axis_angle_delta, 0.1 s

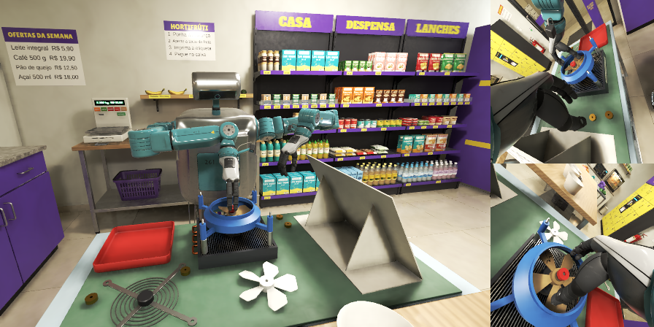R 523 4 949, -3 1 -100, 98 -19 -3, 90, tips 15 -6 124, 24 99 125, 6 99 126. L 419 238 996, 0 0 -100, -57 82 0, 42, tips 15 -18 124, 24 -75 125, 7 -75 125. Base. Camera 1264 -113 1291, -94 20 -28, 21 98 -1

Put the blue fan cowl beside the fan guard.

right position: 0.0 0.0 -1.8; rotation: 0.02 -0.05 1.00 0.5; gripper: 9.0; thumb: 0.0 0.0 0.0; index: 0.0 -0.1 0.0; middle: 0.0 0.0 0.0
left position: 0.0 0.0 0.0; gripper: 4.2; thumb: 0.0 0.0 0.0; index: 0.0 0.0 0.0; middle: 0.0 0.0 0.0
base: 0.0 0.0 0.0
